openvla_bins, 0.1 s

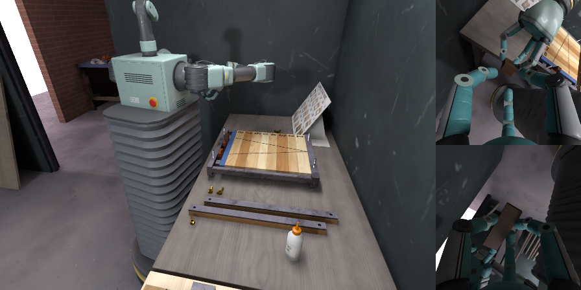R -76 -307 1513, -66 55 52, -24 51 -83, 27, tips 0 -28 146, 12 13 143, -13 12 143. L -149 -376 1501, 72 67 21, 50 -28 -82, 44, tips 0 30 147, 26 -15 146, -26 -15 147. Base. Camera 663, -3 -88 -48

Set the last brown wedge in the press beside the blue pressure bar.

128 128 128 128 128 128 21 128 128 128 128 128 128 128 128 128 132 132 129 127 130 128 78 128 128 128 128 128 128 128 128 128 128 128 128
